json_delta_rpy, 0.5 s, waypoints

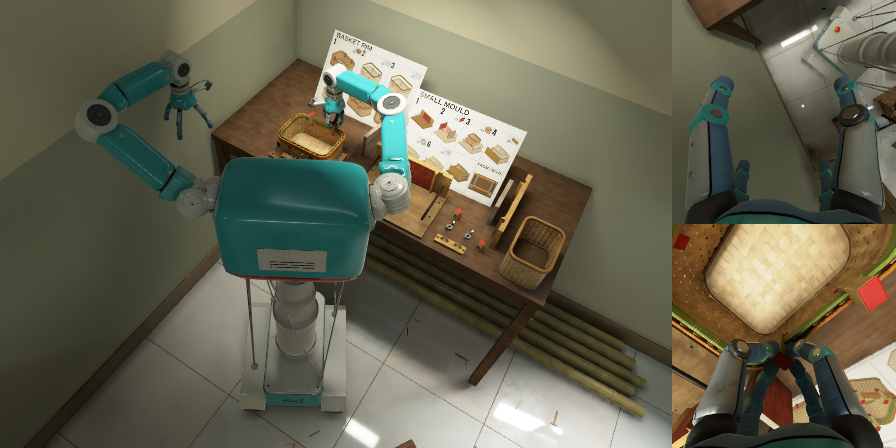R 575 -112 132, -3 -1 -100, 87 -50 -2, 19, tips 0 -16 122, 11 0 123, 0 17 123, -15 0 123. L 350 362 314, 0 0 -100, -18 -98 0, 126, tips 0 73 123, 73 0 123, 0 -73 123, -73 0 123. Base. Camera -894 -59 1461, 60 -4 -80, 1 -100 6

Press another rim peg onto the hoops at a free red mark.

{"right": {"position": {"x": -5.5, "y": -7.0, "z": 29.0}, "rotation": {"roll": 0.0, "pitch": 0.6, "yaw": 0.2}, "grip": 0.27, "thumb": {"thumb_x": 0.0, "thumb_y": -6.4, "thumb_z": 1.0}, "index": {"index_x": 12.4, "index_y": 0.0, "index_z": 0.1}, "middle": {"middle_x": 0.0, "middle_y": 7.2, "middle_z": -0.3}, "ring": {"ring_x": -9.2, "ring_y": 0.0, "ring_z": -0.3}}, "left": {"position": {"x": 0.0, "y": -0.1, "z": -0.1}, "rotation": {"roll": 0.0, "pitch": -0.1, "yaw": 0.0}, "index": {"index_x": 0.1, "index_y": 0.0, "index_z": 0.0}}, "base": {"forward": -0.4, "left": 0.1, "turn_left": -0.1}}
